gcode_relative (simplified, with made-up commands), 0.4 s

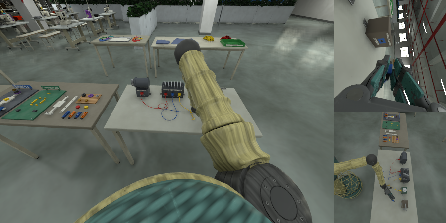R 606 -799 949, 12 -98 -13, -36 -16 92, 13. Base. Head -30 45. Camera 121 -41 1612, 61 -35 -71, -50 -87 0

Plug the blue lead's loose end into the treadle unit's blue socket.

G91 G1 X3.0 Y-45.4 Z-11.7 A-4.0 B9.9 C11.8 S0.1
